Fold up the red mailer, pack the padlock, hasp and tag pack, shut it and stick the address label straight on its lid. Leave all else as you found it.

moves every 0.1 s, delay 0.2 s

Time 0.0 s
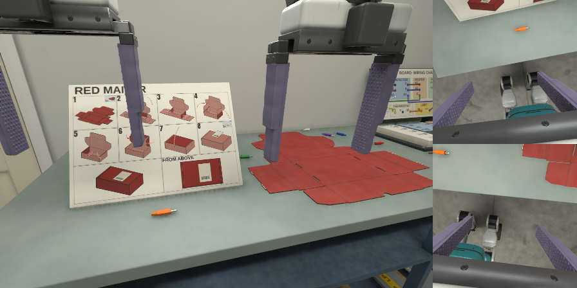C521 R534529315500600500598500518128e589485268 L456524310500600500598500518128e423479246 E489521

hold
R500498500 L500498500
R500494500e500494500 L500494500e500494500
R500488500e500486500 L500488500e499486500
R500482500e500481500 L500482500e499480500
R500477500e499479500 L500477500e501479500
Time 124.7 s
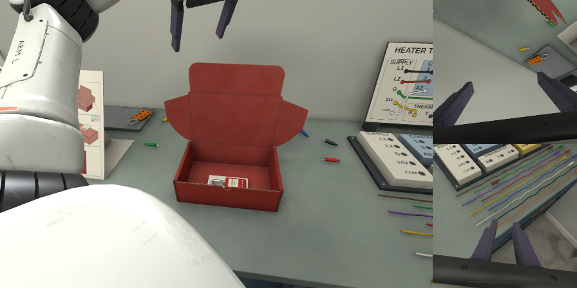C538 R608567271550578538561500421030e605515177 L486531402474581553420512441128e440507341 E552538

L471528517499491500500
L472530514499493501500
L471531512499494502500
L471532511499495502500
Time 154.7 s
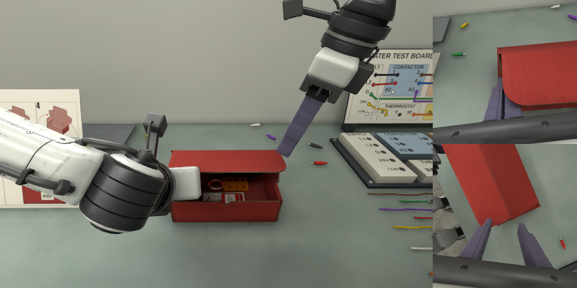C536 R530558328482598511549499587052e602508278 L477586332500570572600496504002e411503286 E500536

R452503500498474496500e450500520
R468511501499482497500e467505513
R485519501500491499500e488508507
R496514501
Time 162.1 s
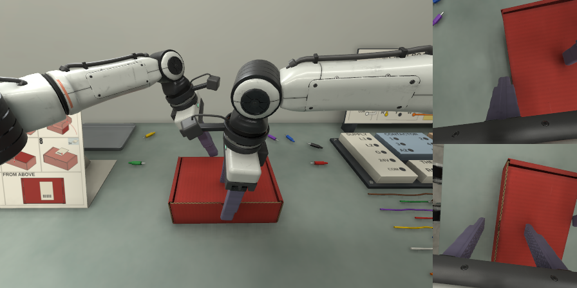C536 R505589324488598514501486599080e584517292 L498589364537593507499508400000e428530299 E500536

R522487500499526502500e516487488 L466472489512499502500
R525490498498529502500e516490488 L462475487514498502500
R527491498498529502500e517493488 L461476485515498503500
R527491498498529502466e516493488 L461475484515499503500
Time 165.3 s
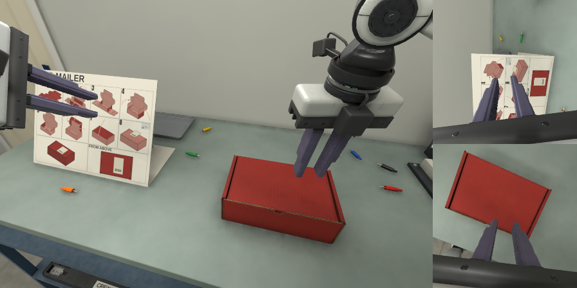C536 R544570321500599514600500499030e608504269 L438544343523562575502577436024e367524251 E500536

B500500574
R499500500 B500500577
L499500500 B500500579
B500500581
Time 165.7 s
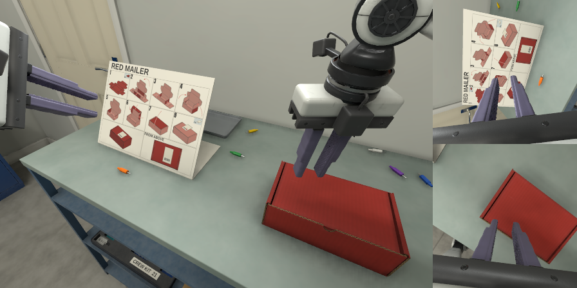C536 R544570321500599514600500499030e609504268 L438544343523562575502577436024e367524251 E500536

B500500582
B500500583
B500500583
B500500582
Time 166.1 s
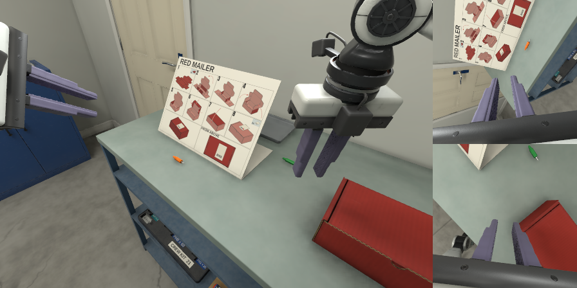C536 R544570321500599514600500499030e609504268 L438544343524562575502577436024e367524251 E500536

B500500581
B500500580
B500500578
B500500575
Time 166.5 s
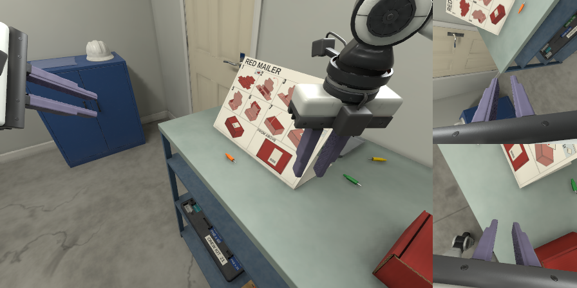C536 R544570321500599514600500499030e609504268 L438544343524562575502577436024e367524251 E500536

B500500572
B500500568
B500500564
B500500560
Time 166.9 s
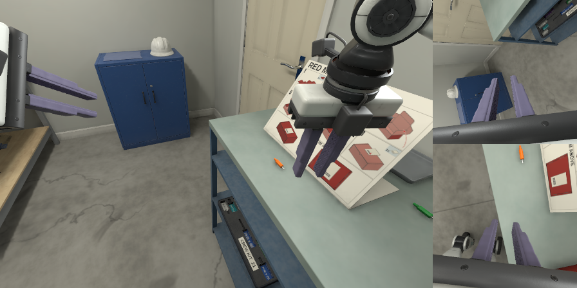C536 R544570321500599514600500499030e608504269 L438544343524562575502577436024e367524251 E500536

R501500500 L501500500 B500500555
B500500550
B500500544
B500500538
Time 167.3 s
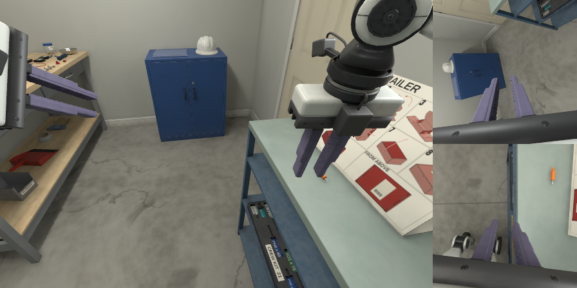C536 R544570321500599514600500499030e608504269 L438544343524562575502577436024e367524250 E500536

B500500531
B500500525
R501500500 L501500501 B500500519
B500500512
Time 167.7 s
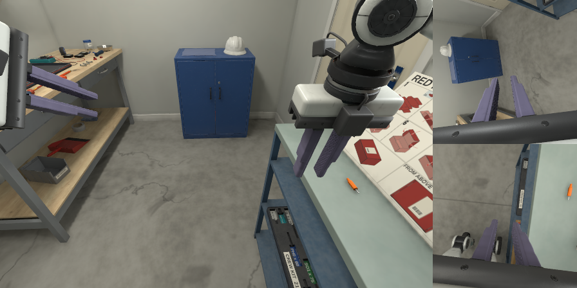C536 R544570321500599514600500499030e608504270 L438544343524562575502577436024e366524248 E500536

R501500500 B500500505
L501500500 B503500501
B511500500
B520500500
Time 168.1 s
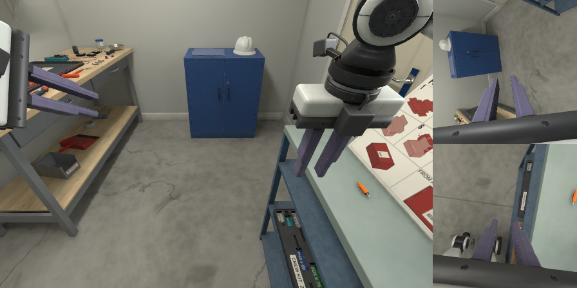C536 R544570321500599514600500499030e607505271 L438544343524562575502577436024e366524247 E500536

R500501502 B530500500
B538500501
B545500501
B551500500
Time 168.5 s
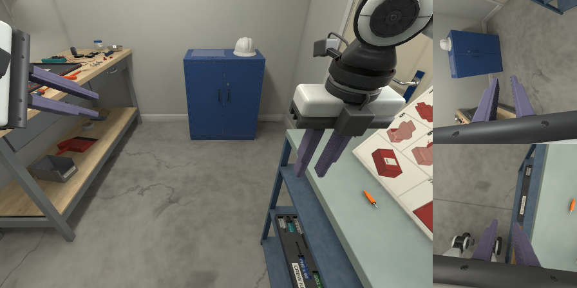C536 R544569321500599514600500499030e607505269 L438544343523562575502577436024e366524246 E500536

B557500500
B561500500
B565500500
B567500500
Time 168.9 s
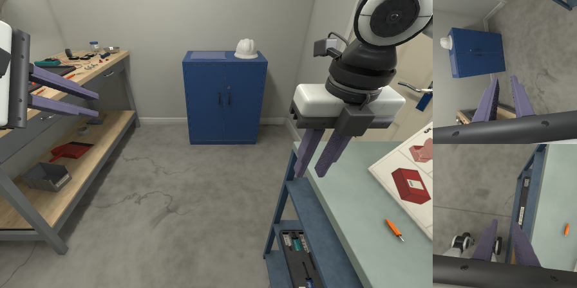C536 R544569321500599514600500499030e607505268 L438544343523562575502577436024e366524244 E500536

B568500501
B567500501
B565500500
B563500500
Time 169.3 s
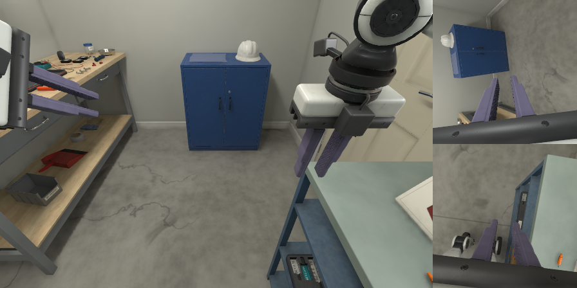C536 R544570321500599514600500499030e607505267 L438544343523562575502577436024e366524244 E500536

B559500500
B554500500
B548500500
B541500500
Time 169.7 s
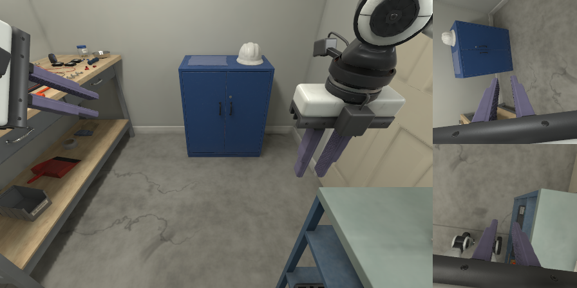C536 R544570321500599514600500499030e607505268 L438544343523562575502576436024e366524244 E500536

B533500500
B525500501
B516500501
B507500500
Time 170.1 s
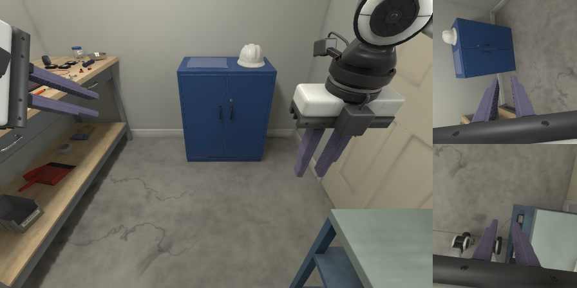C536 R544570321500599514600500499030e607505269 L438544343523562575502576436024e366524246 E500536

B502500497
B500500492
B500500485
B500500479
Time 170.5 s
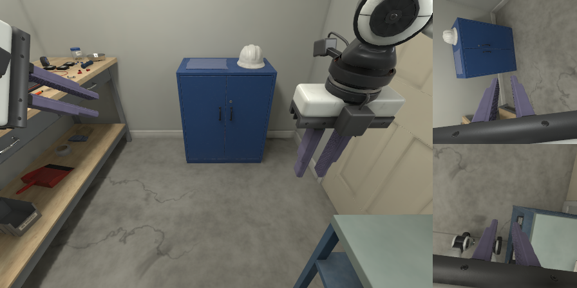C536 R544570321500599514600500499030e607505272 L438544343523562575502577436024e366524247 E500536

L501500500500501500500 B500500472
L501500500 B500500466
R501500500 B500500460
R501500500 B501500455
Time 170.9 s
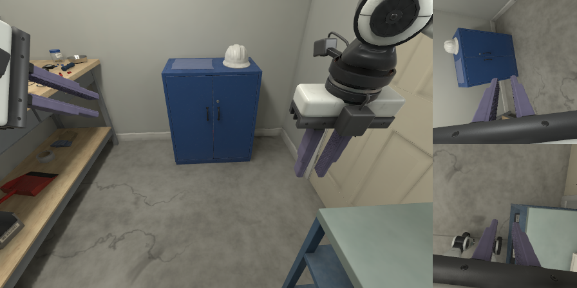C536 R544570321500599514600500499030e606505273 L439544343524562575502577436024e366524246 E500536

B501500449
B500500444
L501500500 B500500439
R501500499 B500500435
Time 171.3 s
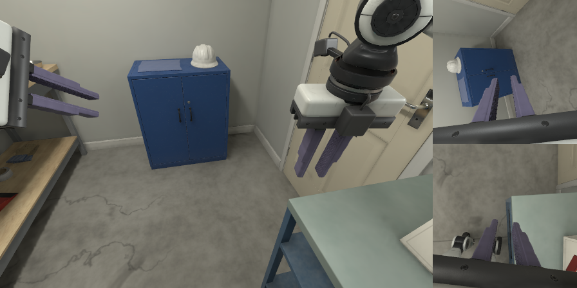C536 R544570321500599514600500499030e606505273 L439544343524562575501577436024e365524245 E500536

B500500431
B500500428
B500500425
B500500422
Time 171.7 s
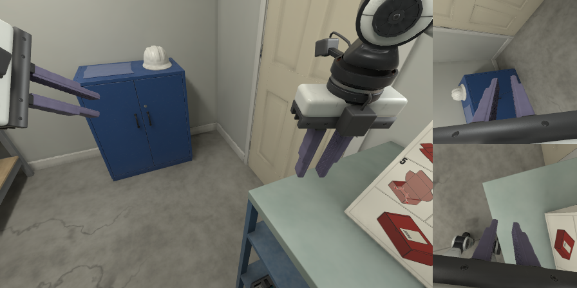C536 R545570321500599514600500499030e606505274 L439544343524562574501577436024e365524244 E500536

B500500420
B500500418
B500500417
B500500417
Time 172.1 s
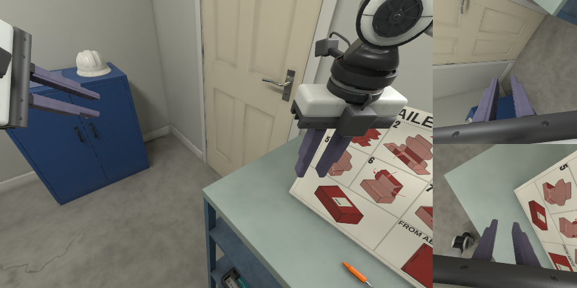C536 R545570321500599514600500499030e606505274 L439544343524562574501577436024e365524244 E500536

B500500417
L500500500 B500500418
B500500419
B500500420
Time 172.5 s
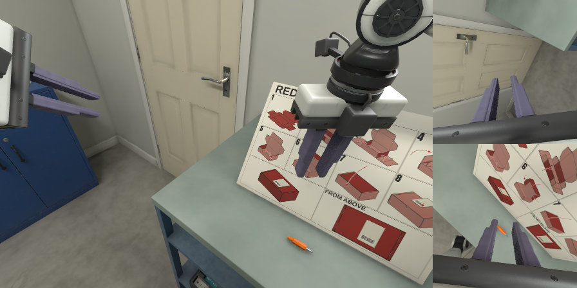C536 R545570321500599514600500499030e606505274 L439544343524562574501576436024e365524244 E500536

B500500422
B500500425
B500500429
B500500432
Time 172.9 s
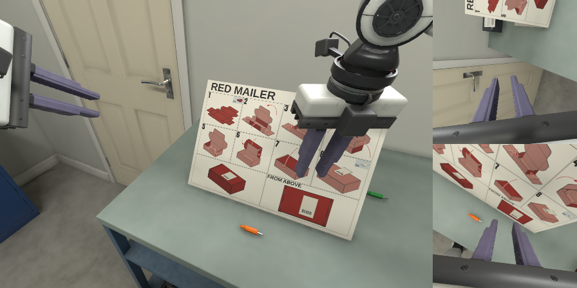C536 R545570321500599514600500499030e606505274 L439544343524562574501576436024e365524244 E500536

B500500436
B500500440
B500500445
B500500450
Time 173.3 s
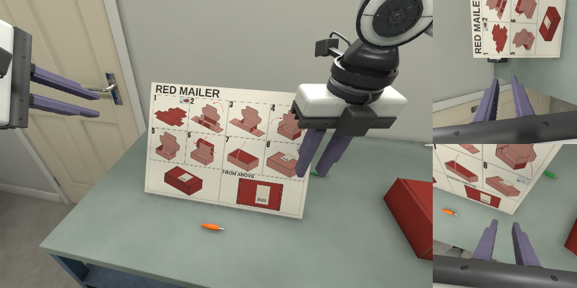C536 R545570321500599514600500499030e606505273 L439544343524562574501577436024e365524245 E500536

B500500456
R499500500 L499500500 B500500462
B500500468
B500500474
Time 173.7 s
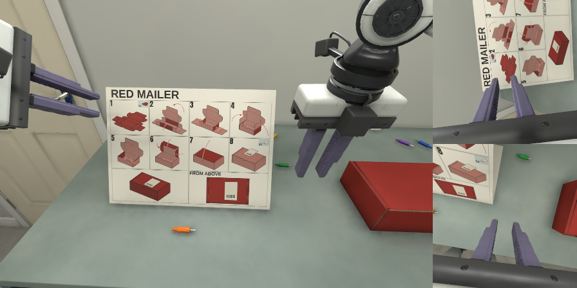C536 R545570321500599514600500499030e607505272 L439544343524562575501577436024e366524246 E500536

B500500480
L499500499 B500500487
R499500500 B500500494
hold
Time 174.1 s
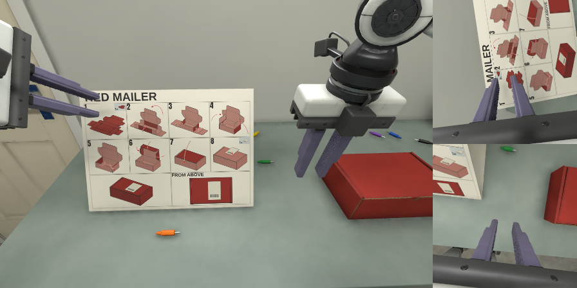C536 R544570321500599514600500499030e607505271 L439544343524562575501577436024e366524247 E500536

hold
hold
L497500501499500500500
L479502505496498502500
